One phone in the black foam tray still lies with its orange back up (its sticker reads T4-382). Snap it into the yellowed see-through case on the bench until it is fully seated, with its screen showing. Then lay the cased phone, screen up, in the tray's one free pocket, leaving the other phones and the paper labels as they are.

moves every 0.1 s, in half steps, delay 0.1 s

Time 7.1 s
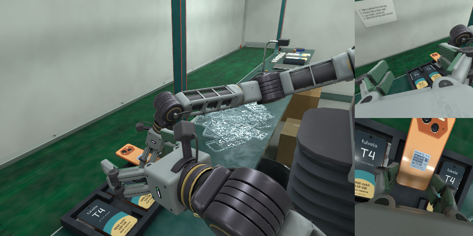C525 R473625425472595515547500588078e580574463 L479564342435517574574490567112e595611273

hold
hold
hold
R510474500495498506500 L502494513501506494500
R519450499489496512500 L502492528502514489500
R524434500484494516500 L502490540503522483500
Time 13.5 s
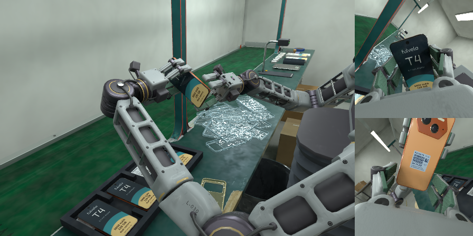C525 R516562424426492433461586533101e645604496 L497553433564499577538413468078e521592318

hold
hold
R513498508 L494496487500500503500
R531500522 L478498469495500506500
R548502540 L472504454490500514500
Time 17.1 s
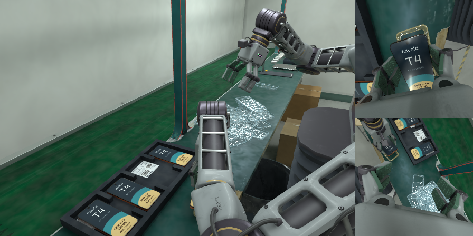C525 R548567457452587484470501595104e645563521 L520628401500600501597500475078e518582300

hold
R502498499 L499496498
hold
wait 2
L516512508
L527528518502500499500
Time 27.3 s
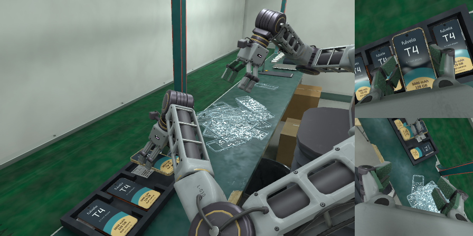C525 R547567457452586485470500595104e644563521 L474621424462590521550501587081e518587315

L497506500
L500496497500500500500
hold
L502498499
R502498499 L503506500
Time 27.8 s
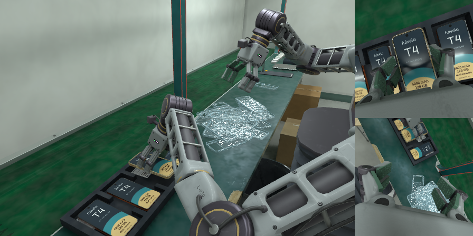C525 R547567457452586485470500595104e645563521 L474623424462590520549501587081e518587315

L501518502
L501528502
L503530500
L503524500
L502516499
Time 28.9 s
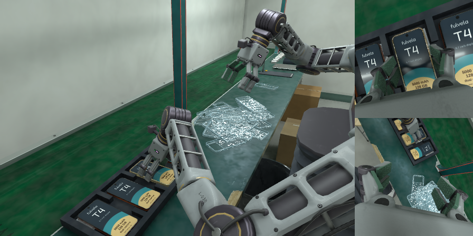C525 R547567457452586485470500595104e645563521 L474632424462590520549501587081e520590315

hold
hold
hold
L500494497
L500480497
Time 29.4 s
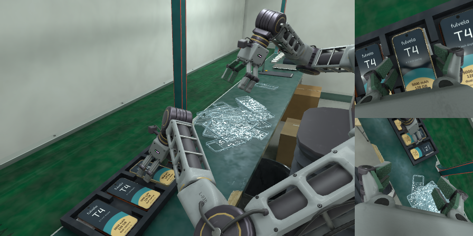C525 R547567457452586485470500595104e645563521 L474632424461590520549502587096e520590315

L502460499
L503442498
L507434495
L515426487
L525424477
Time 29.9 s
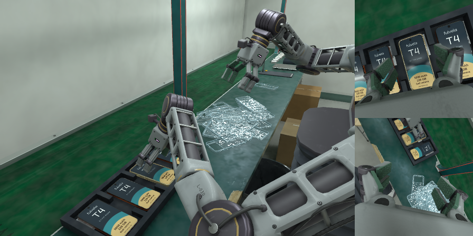C525 R547567457452586485470500595104e645563521 L475618423461590520549502587096e517586315

L535424470
L542428466
L543428464
L542430466e496488488
L535438470
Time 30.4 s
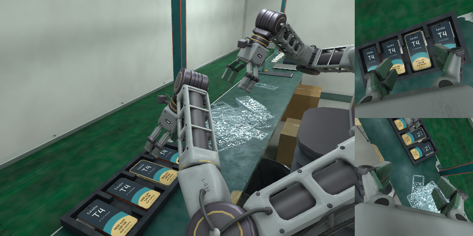C525 R547567457452586485470500595104e645563521 L485598415461590520549502587096e516581309

L528454478
L515472487499500498500
hold
L500498497
hold
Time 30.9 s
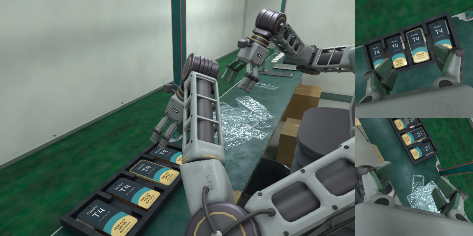C525 R547567457452586485470500595104e645563521 L489592412461590520549502587096e515580308

hold
hold
L502496499
hold
hold
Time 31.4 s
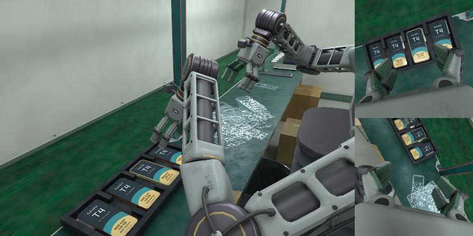C525 R547567457452586485470500595104e645563521 L489592412462590520549502587096e515580308

hold
hold
hold
hold
hold
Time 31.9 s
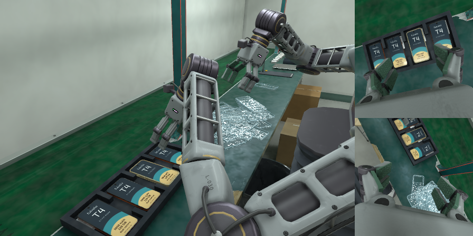C525 R547567457452586485470500595104e645563521 L489592412462590520549502587096e515580308

done
